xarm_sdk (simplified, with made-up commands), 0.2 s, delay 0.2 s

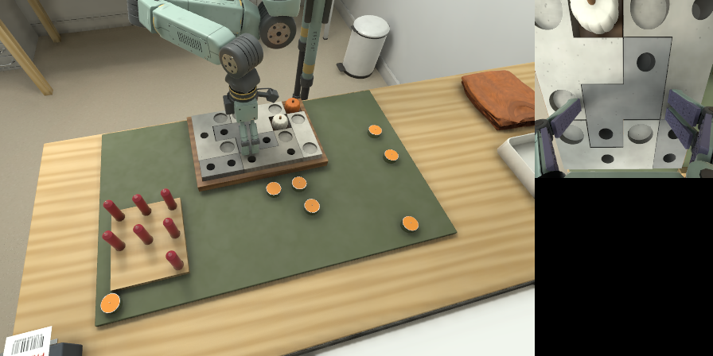R 570 -70 62, 1 0 -100, 96 28 1, 113. Base. Camera 1104 -6 701, -53 0 -85, -4 100 3
arm.set_servo_cartesian([569.7, -69.7, 61.6, 179.6, 0.3, 106.3])
arm.set_gripper_position(803)
base.move(0.0, 0.0, 0.0)

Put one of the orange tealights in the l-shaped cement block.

arm.set_servo_cartesian([569.8, -69.6, 68.5, 179.7, 0.3, 106.3])
arm.set_gripper_position(813)
